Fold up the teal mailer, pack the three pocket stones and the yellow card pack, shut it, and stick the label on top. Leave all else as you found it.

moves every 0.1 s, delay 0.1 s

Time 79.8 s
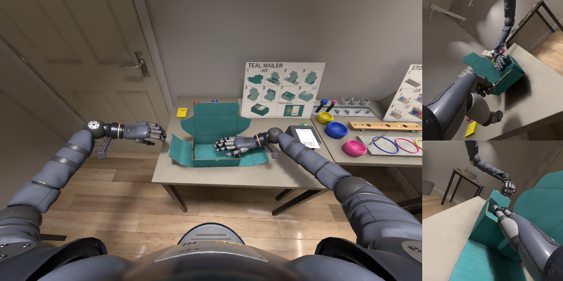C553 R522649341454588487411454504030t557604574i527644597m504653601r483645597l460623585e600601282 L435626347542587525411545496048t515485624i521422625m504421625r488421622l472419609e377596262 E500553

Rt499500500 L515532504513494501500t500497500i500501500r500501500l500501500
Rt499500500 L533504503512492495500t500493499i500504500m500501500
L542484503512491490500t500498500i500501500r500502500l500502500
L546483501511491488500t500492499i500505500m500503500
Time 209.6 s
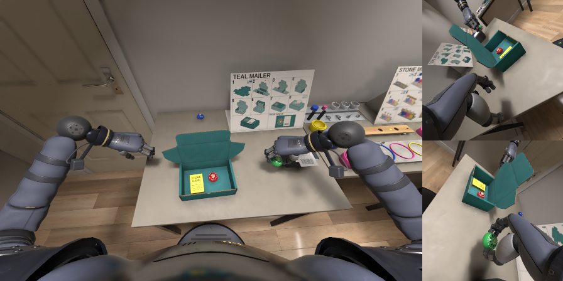C553 R558619317504600509403501526036t516520624i524572625m506571625r490543556l478542551e621594246 L426620325499599514401500489058t515490625i524417625m506417625r490460566l478461560e377600250 E500553

R454504477499491501500
R452503483499491501500
R450502489499490501500e469526530
R449502492498490500500e463527533
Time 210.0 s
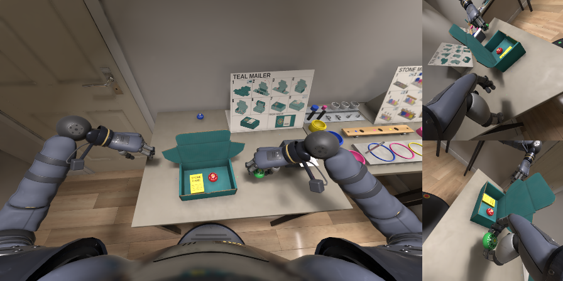C553 R539621307502600508401501512036t516520624i524572625m506571625r490543556l478542551e615601252 L426620325499599514401500489058t515490625i524417625m506417625r490460566l478461560e377600250 E500553

R448502493498491500500t500522495e460523533
R448502493499491501500e459519531
R448502493499490501500e458517529
R452502493499491501500e459513526
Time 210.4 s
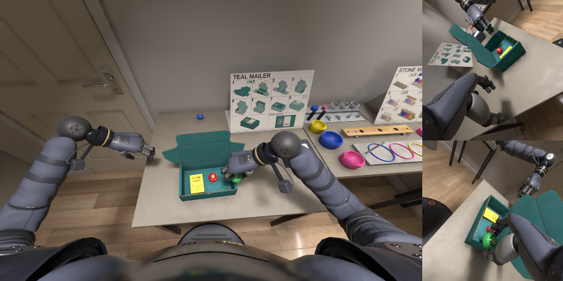C553 R517622303501600506400501497036t515521624i524571625m506571626r490543556l478542551e598612266 L426621325499599514401500489058t515490625i524417625m506417625r490460566l478461560e377600250 E500553

R470501496500494501500
R490500498
R501500499500500500500
hold
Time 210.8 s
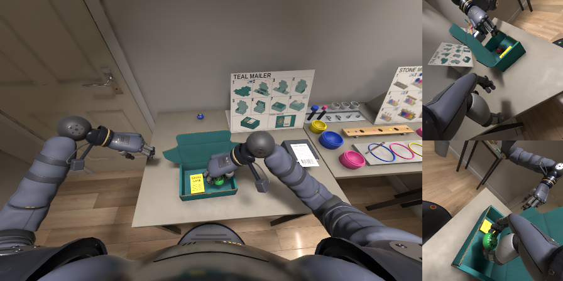C553 R503623301500600506401500488036t515521624i524571625m506571626r490543556l478542551e587615273 L426621325499599514401501489058t515490625i524417625m506417625r490460566l478461560e377600250 E500553

hold
R500521501
R501542501
R502547499
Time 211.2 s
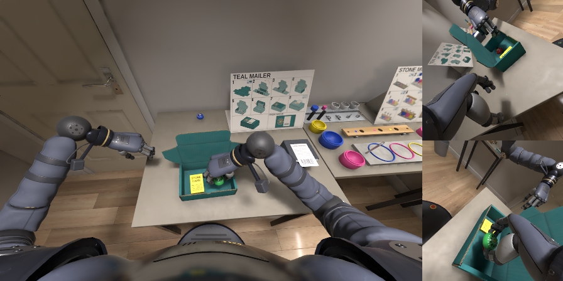C553 R503626301500600506401501489036t515521624i524571625m506571626r490543556l478542551e588615272 L426621325499599514401501489058t515490625i524417625m506417625r490460566l478461560e377600250 E500553

R502539500
R501527500
R500516500t502522495m500489496
R500508500
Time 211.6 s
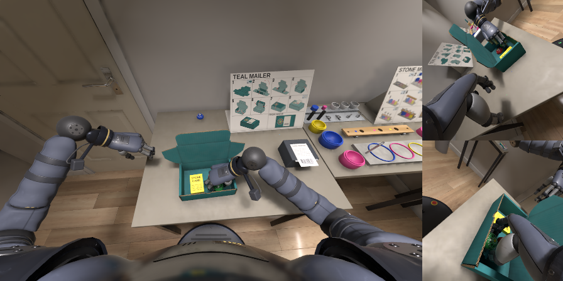C553 R504642302500600505401500489036t515521624i524571625m506571626r490543556l478542551e590618264 L426620325499599514401500489058t515490625i524417625m506417625r490460566l478461560e376600250 E500553

R500504500t502517496i499492498m500492497
Rt500506499i500498500m500498500
Rt499500500i500501500m500501501
Rt499498500i500502500m500502501
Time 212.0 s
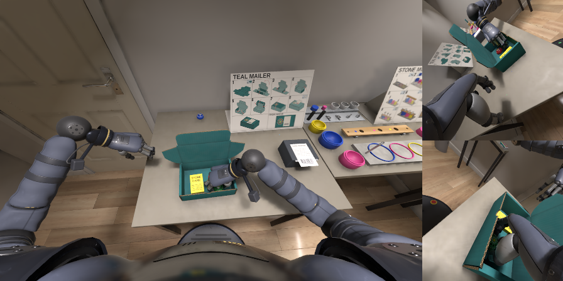C553 R504644302500600506401500489036t515520624i524571625m506571625r490543556l478542551e590618263 L426620325499599514401500489058t515490625i524417625m506417625r490460566l478461560e377600250 E500553

Rt499497500i500504500m500504500
Rt500497500i500506500m500505500
Rt500493500i500511501m500510500r500498504l500499504
R500501500t501493500i500513501m500507500r500499504l500499503
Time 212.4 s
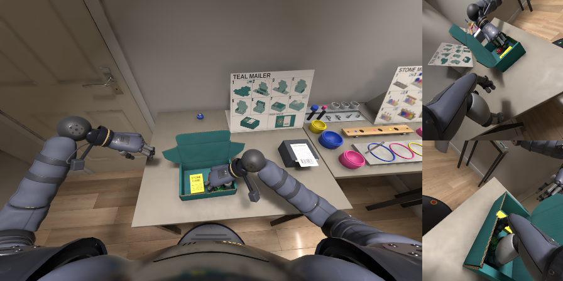C553 R504645302499600506401500489042t514517624i524572625m506574626r490543556l478542551e590618263 L426621325499599514401500489058t515490625i524417625m506417625r490460566l478461560e377600250 E500553

Rt501493500i500513501m500506500r500498507l501498506
Rt500499500i500511500r500500504l500500503
Rt500502500i500509500m500500499r500500504l500500503
R500501500m500499500r500500502l500500502
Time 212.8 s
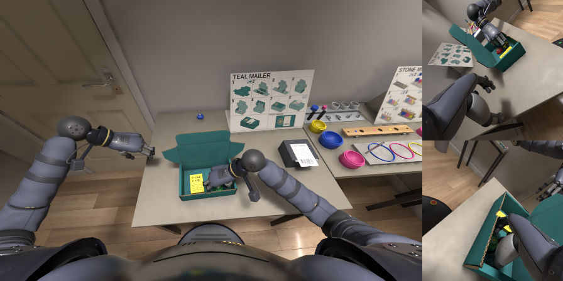C553 R504644302499600505401500489058t515510624i523583626m506582626r490541562l478540556e590618263 L426620325499599514401500489058t515490625i524417625m506417625r490460566l478461560e377600250 E500553

Rr500500502
R500499500i501503500
R500496500i501500500r500499501l501500501
R500487500i501497500r500499501e497500503
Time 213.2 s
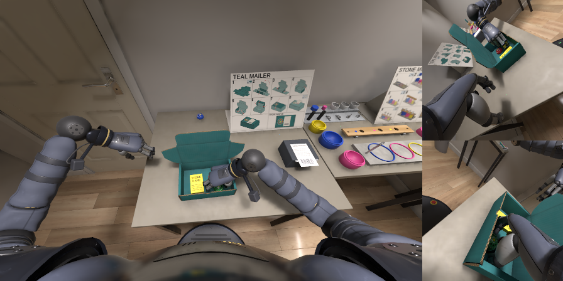C553 R504644302499600505401500489057t515512624i523588625m506581626r490541565l478540558e590618263 L426620325499599514401500489058t515490625i524417625m506417625r490460566l478461560e377600250 E500553

R500477500i500494500
R500468500r500500501l500499501
R500462500i500496500
R500460500i500498500
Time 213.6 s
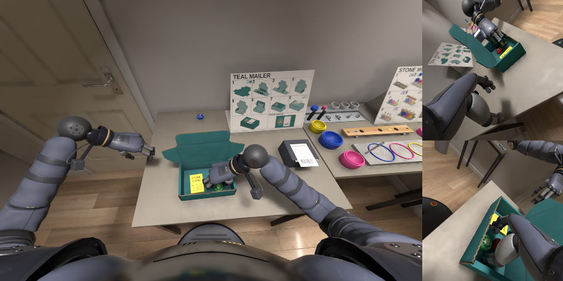C553 R504636302500600506401500489055t515512624i524583625m506581626r490540566l479540559e589617266 L426621325499599514401500489058t515490625i524417625m506417625r490460566l478461560e377600250 E500553

R500463500
R500477500
hold
hold
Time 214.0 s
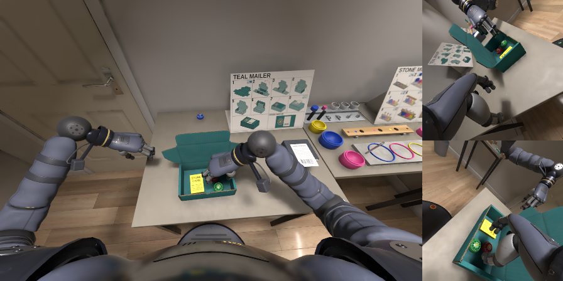C553 R504622301500600506401500489054t515512624i524581625m506581626r490540566l478539560e587614274 L426621325499599514401500489058t515490625i524417625m506417625r490460566l478461560e377600250 E500553

hold
R519499503 L501498505502494501500
R538498506501500501500e531491483 L503497511505488502500
R548497507502500501500e538487477 L504496513506486502500
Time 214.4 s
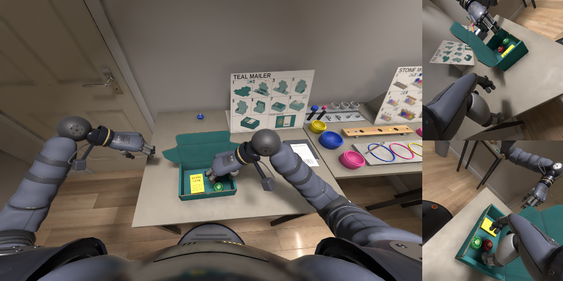C553 R509621302500600506401501489054t515512624i524581625m506581626r490540566l478539560e590613273 L426620326497599516401500483058t515490625i524417625m506417625r490460566l478461560e377601250 E500553

R548497507502500500500e537484477 L505495512506486502500
R546498507502500500500e536481477 L504496512506486502500
R545498507502500500500e534480476 L503497513506486502500
R546498508e531479475 L503496513506486502500
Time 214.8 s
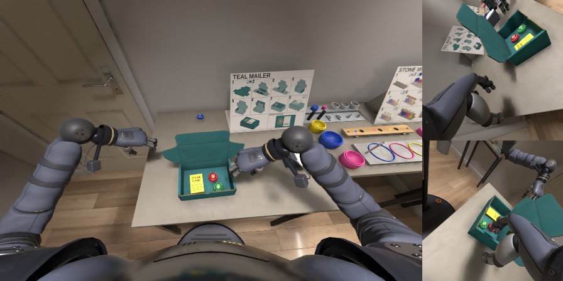C553 R526620305499600508401500489054t515512624i524581625m506581626r490540566l478539560e605607263 L427619331491597522406499465058t515490625i524417625m506417625r490460566l478461560e378603250 E500553

R544498507501501500500e526479477 L503496512505487502500
R527499504 L503498508503491501500
R509499501501500499500 L501499503
L499500500501500500500
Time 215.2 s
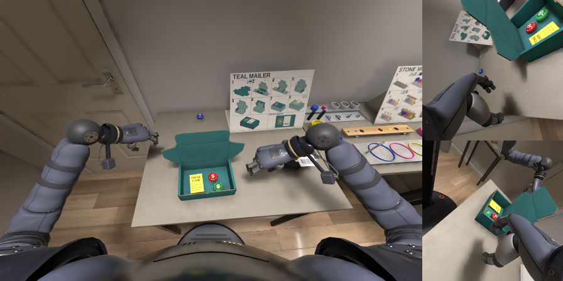C553 R543619308498599510401499489054t515512624i524581625m506581626r490540566l478539560e616599254 L428617336484595526414500448058t515490625i524417625m506417625r490460566l478461560e381605251 E500553

R499500500
hold
hold
hold
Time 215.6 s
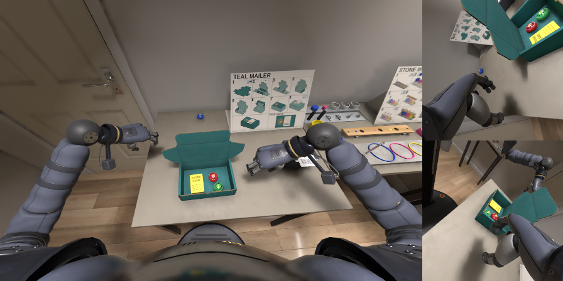C553 R543619308499599511401500489054t515512624i524581625m506581626r490540566l478539560e616598254 L428617336484595527414500449058t515490625i524417625m506417625r490460566l478461560e381605251 E500553

B501500495
B504500481
B509500462
L502500502 B513499447
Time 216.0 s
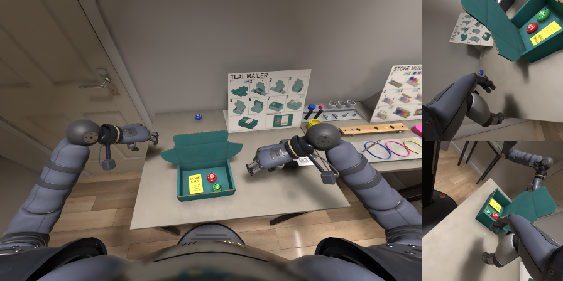C553 R543619308499599511401500489054t515512624i524581625m506581626r490540566l478539560e616599256 L428617336485595527414501449058t515490625i524417625m506417625r490460566l478461560e381605249 E500553

R502501501 B514499440
B513499443
B510499456
B506500475
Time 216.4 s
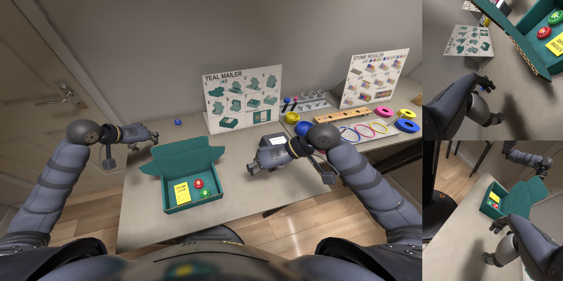C553 R543619307499599511401500489054t515512624i524581625m506581626r490540566l478539560e616598255 L428617336484595527414500449058t515490625i524417625m506417625r490460566l478461560e380605248 E500553

hold
R498499500 L498500498
hold
hold
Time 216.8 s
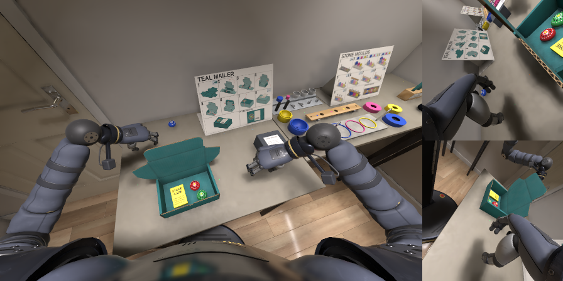C553 R543619308499599511401500489054t515512624i524581625m506581626r490540566l478539560e616598254 L428617336484595527414500449058t515490625i524417625m506417625r490460566l478461560e381605251 E500553

hold
hold
R500500500
hold
hold
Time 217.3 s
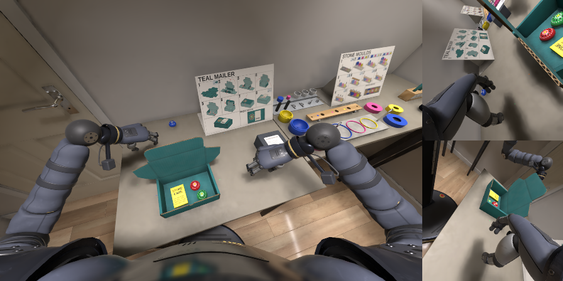C553 R543619308499599511401500489054t515512624i524581625m506581626r490540566l478539560e616599254 L428617336484595527414500449058t515490625i524417625m506417625r490460566l478461560e381605251 E500553

L501501502
L503505514
L505509527
L507511535
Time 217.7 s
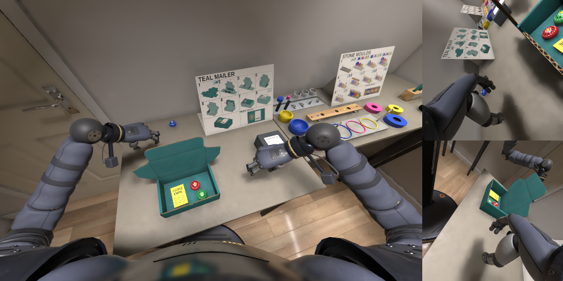C553 R543619308499599511401500489054t515512624i524581625m506581626r490540566l478539560e616599254 L429618338484595527414500449058t515490625i524417625m506417625r490460566l478461560e382606253 E500553

L507512535
L507512534
L507512534
L507512534
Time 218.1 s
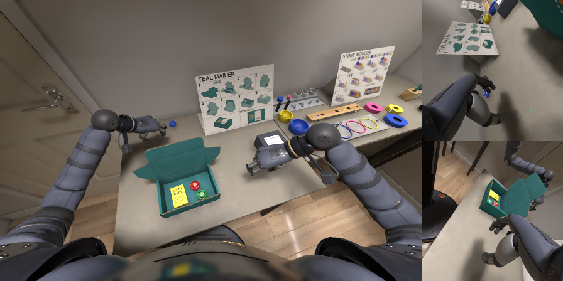C553 R543619308499599511401500489054t515512624i524581625m506581626r490540566l478539560e616599254 L432624355484595526414500449058t515490625i524417625m506417625r490460566l478461560e388607264 E500553

L507511534
L507511534
L507512534
L507512534
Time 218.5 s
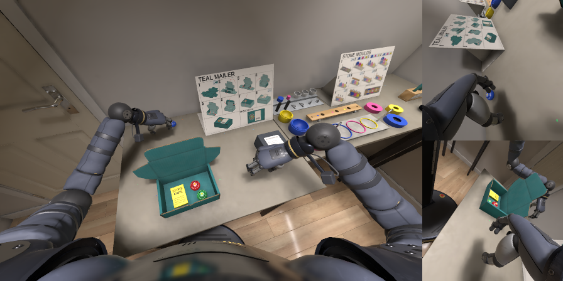C553 R543619308499599511401500489054t515512624i524581625m506581626r490540566l478539560e616599254 L435628368484595526414500449058t515490625i524417625m506417625r490460566l478461560e395607275 E500553

L507511534
L507511534
L507512534
L507512533
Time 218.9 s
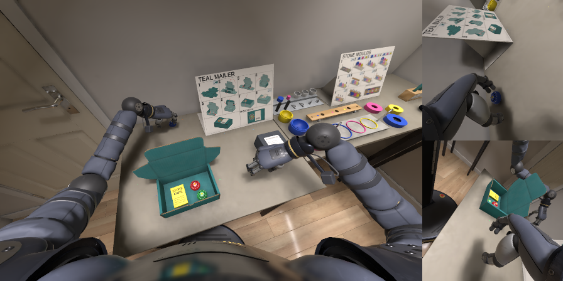C553 R543619308499599511401500489054t515512624i524581625m506581626r490540566l478539560e616599254 L438634384485595526414500449058t515490625i524417625m506417625r490460566l478461560e404605286 E500553

L507511531
L504506519
L501502507
hold
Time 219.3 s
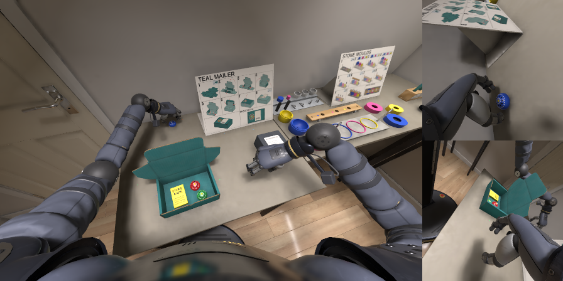C553 R543619308499599511401500489054t515512624i524581625m506581626r490540566l478539560e616598254 L440638395484595526414500449058t515490625i524417625m506417625r490460566l478461560e411601295 E500553

L500499499
hold
L500502499
L499505499
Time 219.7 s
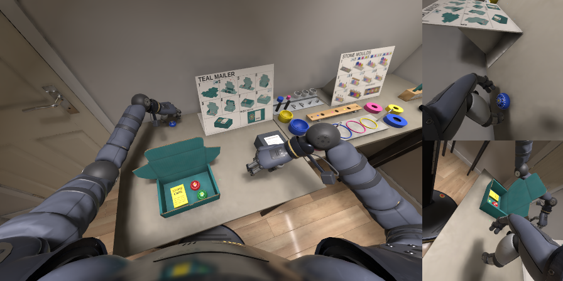C553 R543619308499599511401500489054t515512624i524581625m506581626r490540566l478539560e616599254 L440638395485595527414500449058t515490625i524417625m506417625r490460566l478461560e412601295 E500553

L499513499
L500519500t500496500i500505500m500504500
L501516500t500495500m500505500
L500508500i500505500m500505500
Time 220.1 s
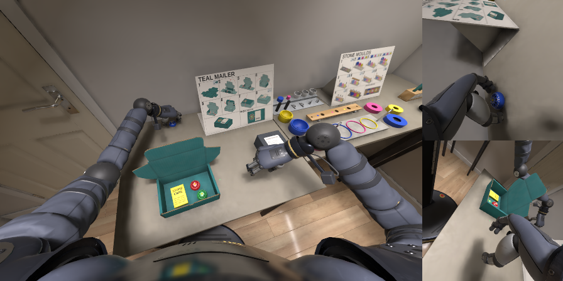C553 R543619308499599511401500489054t515512624i524581625m506581626r490540566l478539560e616599254 L440644395485595527414500449054t515488625i524419625m506419625r490460566l478461560e412602295 E500553

Lt500496500i500505500m500505500
Lt500496500i500505500m500505500
Lt500496500m500505500
Lt500496500i500504500m500505500
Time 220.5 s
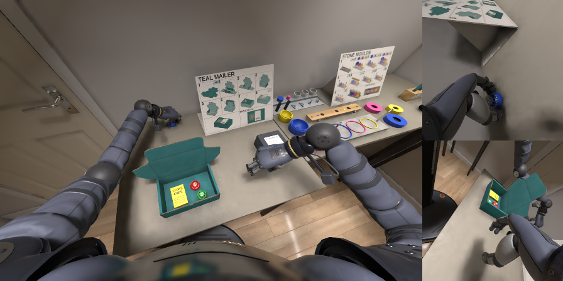C553 R543619308499599511401500489054t515512624i524581625m506581626r490540566l478539560e616599254 L440645395485595527414501449043t515483625i524424625m506425625r490460566l478461560e413602295 E500553

Lt500496500i500504500m500505500
Lt500495500i500504500m500505500
Lt499500500i500504500m500499500
Lt500498499i501500500m500501499
Lt500490498i500503499m500505498r500500499l501500499
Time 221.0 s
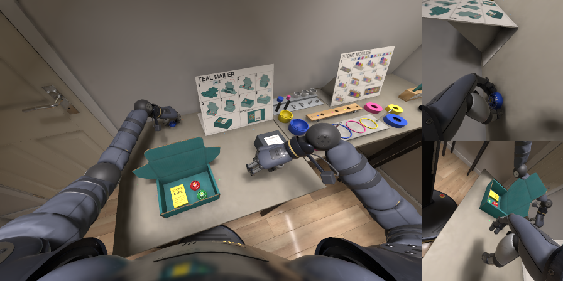C553 R543619308499599511401500489054t515512624i524581625m506581626r490540566l478539560e616599254 L440645395485595527414501449038t515481625i524426625m506429626r490460566l478461560e413602295 E500553

L499497500t501481496i499507498m500509497r500500497l501500497
L499490497t502477495i499511498m500512497
L496478486r500500497
L493471472t501486497i499507499m500508498r500500497l500500498e480508481
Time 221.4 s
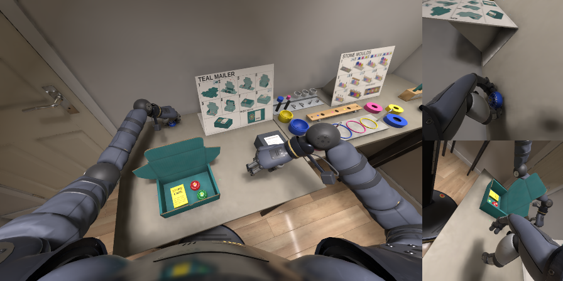C553 R543619308499599511401500489054t515512624i524581625m506581626r490540566l478539560e616599254 L440643394485595527414500449035t515478624i524427625m506429625r490460564l479461557e412602294 E500553

L489474461t501485496i499507499m500508497l501500498e476511473
L487481456t501482496i499508499m500509497r500500497l501500498
L486486454t501480495i499509498m500510496r500500497l500499498
L486487453t501479495i499510498l500500498
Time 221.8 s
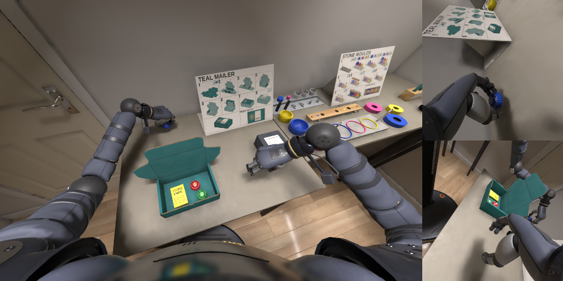C553 R543619308499599511401500489054t515512624i524581625m506581626r490540566l478539560e616599254 L436633380484595527414500449035t516479624i524427625m506430625r490460561l479460555e402606283 E500553

L486487453r500499497l500500498
L487486453l500499498
L486486453
L486487453e477495462
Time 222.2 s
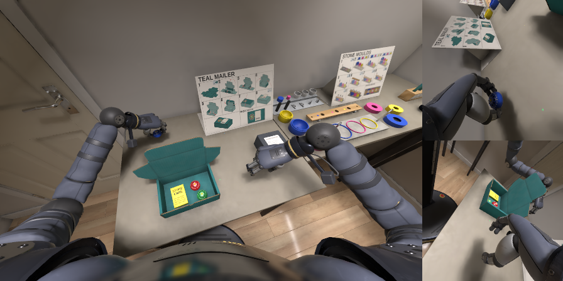C553 R543619308499599511401500489054t515512624i524581625m506581626r490540566l478539560e616599254 L430627360484595527414501449035t516479624i524428625m506430625r490460557l479460552e390608267 E500553

L486487453r499498499l500499499e479493461
L487487456
L492492472
hold
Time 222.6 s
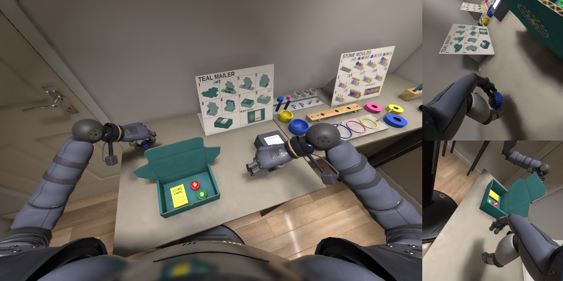C553 R543619308499599511401500489054t515512624i524581625m506581626r490540566l478539560e616599254 L424622340484595527414501449035t516479624i524428625m506430625r490458556l478458551e380605250 E500553

L500500500
hold
B499500501
B492500508
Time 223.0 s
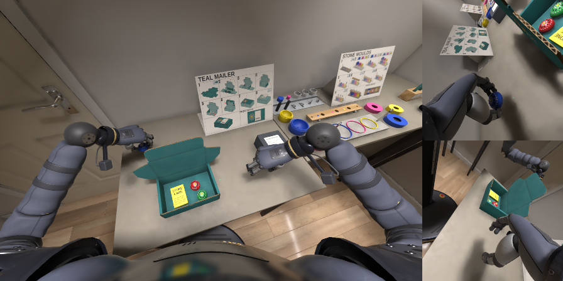C553 R543619308499599511401500489054t515512624i524581625m506581626r490540566l478539560e616599254 L423621338484595527414500449035t516479624i524428625m506430625r490458556l478458551e379604248 E500553

B478500520
B463499536
L499497494t502482496i498508499m500508498r500499500 B451498549
R498498496 Lt501485497i499506499m500507498 B444497556
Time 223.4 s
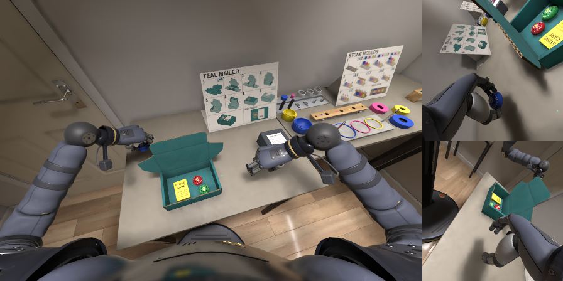C553 R543619307499599510401500489054t515512624i524581625m506581626r490540566l478539560e615598252 L423621337484595526414500449035t516479624i524428625m506430625r490458556l478458551e379604242 E500553

L499499498500500500500 B442497556
B446497552
B454497544
B466498533
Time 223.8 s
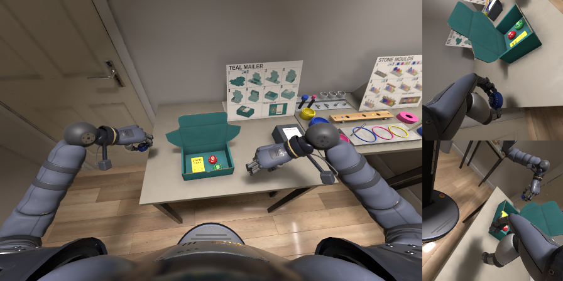C553 R543619308499599511401500489054t515512624i524581625m506581626r490540566l478539560e616599255 L423621338484595527414500449035t516479624i524427625m506430625r490457556l478458551e379604249 E500553

B481499517
R501501502 L502501504
hold
hold
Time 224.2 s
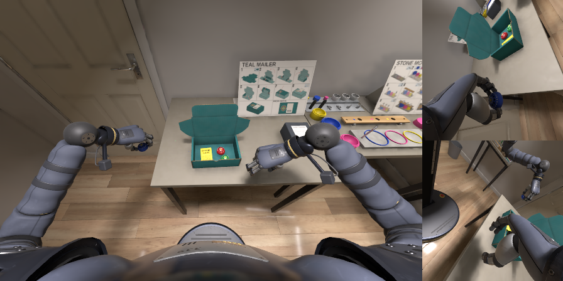C552 R543619308499599511401501489054t515512624i524581625m506581626r490540566l478539560e616599255 L423621338485595527414500449035t516479624i524427625m506430625r490457556l478458551e380604249 E500553

hold
hold
R500499499
hold
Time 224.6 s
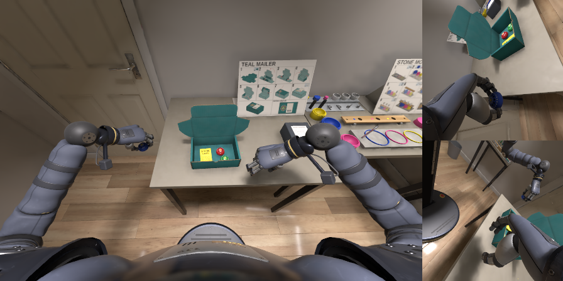C553 R543619308499599511401500489054t515512624i524581625m506581626r490540566l478539560e616599255 L423621338484595527414500449035t516479624i524427625m506430625r490457556l478458551e379604249 E500553

hold
hold
hold
L522500500500504500500
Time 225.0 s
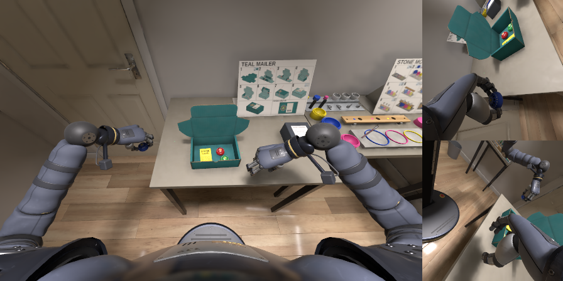C553 R543619308499599511401500489054t515512624i524581625m506581626r490540566l478539560e616598254 L423621338484595526414500449035t516479624i524427625m506430625r490457556l478458551e379604248 E500553

L543500501500509500500
L554499502500511500500
L553499502500511500500t501483496i499508498m500508498e523513529
L552499501500511500500t501485497i499507498m500507498e527514528
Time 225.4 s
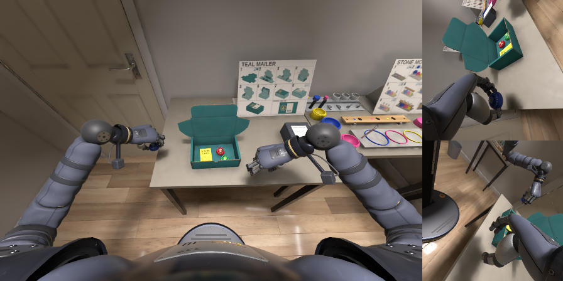C553 R543619308499599511401500489054t515512624i524581625m506581626r490540566l478539560e616598254 L438621338487595528409500458035t516479624i524427625m506430625r490457556l478458551e384606256 E500553

L552500501500511500500
L552500501500511499500t501484497
L552500502500510499500t501485497
L552499502500510500500
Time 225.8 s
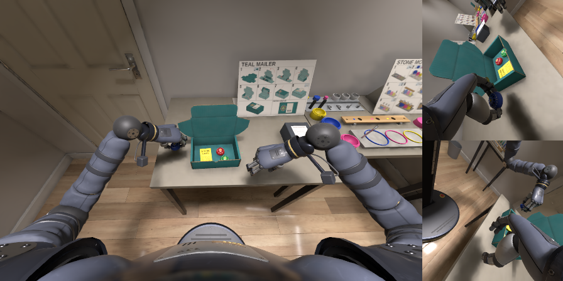C553 R543619308499599511401500489054t515512624i524581625m506581626r490540566l478539560e616598254 L460621339491595529404500473035t516479624i524427625m506430625r490457556l478458551e396611268 E500553

L552499501501511500500t501484497m500508498
L552499501501511499500t501482496i499508499e535504523
L548500501500510499500t501484497i499507499e535503520
L530500500500506500500t501485497m499507498
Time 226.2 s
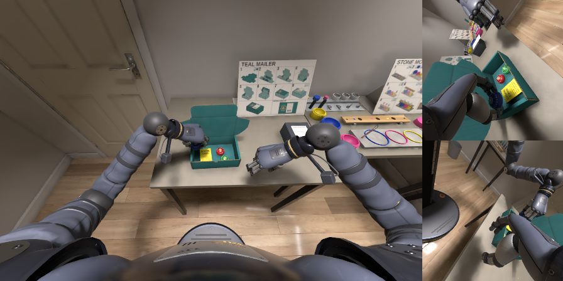C553 R543619308499599511401500489054t515512624i524581625m506581626r490540566l478539560e616599254 L480621340495595531401499487035t516479624i524427625m507430625r490457556l478458551e410613279 E500553

L511499500t501483496i498508498m499509497
Lt501485497i499507499m500508498
L498499500500500499500
Lm500507498
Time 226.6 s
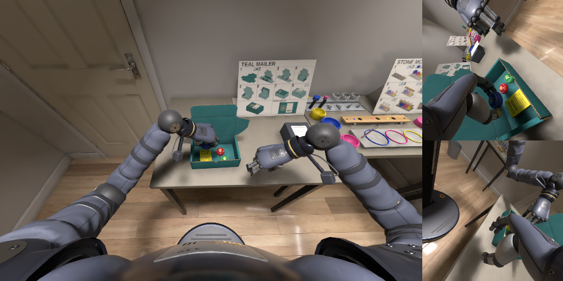C553 R543619308499599511401500489054t515512624i524581625m506581626r490540566l478539560e616599254 L491621340497595531400499494035t516479624i523427625m506430625r490457556l478458551e416613283 E500553

L500504500
L499520500
L498536500
L499539500
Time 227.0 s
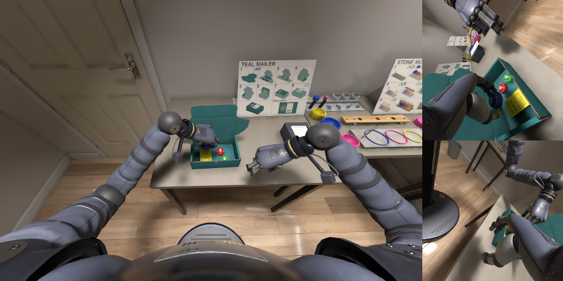C553 R543619308499599511401500489054t515512624i524581625m506581626r490540566l478539560e616599254 L491624340498595531400500494035t516479624i524427625m506430626r490457556l478458551e415614281 E500553

L500532500
L500522500
L500514500
L500508500
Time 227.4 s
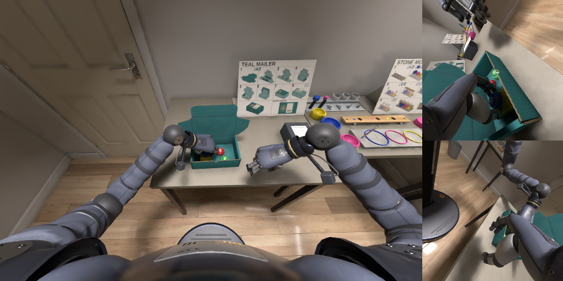C553 R543619308499599511401500489054t515512624i524581625m506581626r490540566l478539560e616599254 L490638340498595531400500494035t516479624i524427625m506430626r490457556l478458551e414618275 E500553

L499504500t500489498i499506499m500506498
L499502500t500496500i500502500m500502500
Lt500501500i500499500m500499500
L500501500t500502500i500498500m500498500
